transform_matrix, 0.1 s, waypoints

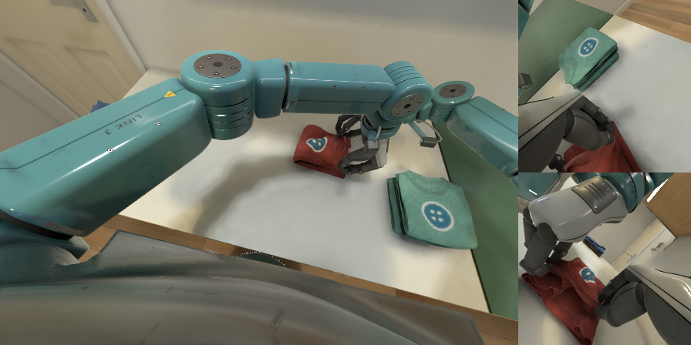R 571 -162 46, 0 42 -91, 0 91 42, 2, tips 14 38 123, 21 53 126, 3 56 125. L 451 -163 46, 0 44 -90, 0 90 44, 0, tips 11 -41 123, 21 -51 124, 5 -57 125. Base. Head 12 62. Camera 178 13 453, 46 10 -88, 21 -98 0
right matrix: -1.000 0.003 -0.004 0.571 0.001 0.908 0.418 -0.162 0.005 0.418 -0.908 0.046; gripper: 0.002; thumb: 0.014 0.038 0.123; index: 0.021 0.053 0.126; middle: 0.003 0.056 0.125
left matrix: -1.000 -0.001 0.001 0.451 0.000 0.899 0.439 -0.163 -0.001 0.439 -0.899 0.046; gripper: 0.000; thumb: 0.011 -0.041 0.123; index: 0.021 -0.051 0.124; middle: 0.005 -0.057 0.125
base: 0.000 0.000 0.000
head: 0.210 1.082

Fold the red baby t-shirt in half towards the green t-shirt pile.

right matrix: -1.000 0.003 -0.004 0.572 0.001 0.908 0.418 -0.163 0.005 0.418 -0.908 0.047; gripper: 0.037; thumb: 0.015 0.019 0.124; index: 0.021 0.074 0.126; middle: 0.004 0.073 0.124
left matrix: -1.000 -0.003 0.005 0.451 -0.001 0.898 0.440 -0.164 -0.006 0.440 -0.898 0.047; gripper: 0.040; thumb: 0.016 -0.017 0.123; index: 0.020 -0.075 0.124; middle: 0.003 -0.074 0.125
head: 0.205 1.074
